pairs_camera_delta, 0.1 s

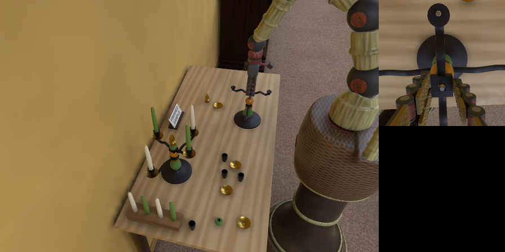R 330 -192 1543, 5 71 70, 27 -68 68, 31. Base. Camera 1177, -5 -71 -70

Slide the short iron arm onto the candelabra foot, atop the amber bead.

position x=+0 y=+3 z=+2 grip=-31 | base forward=+0 left=+0 turn_left=+0.0
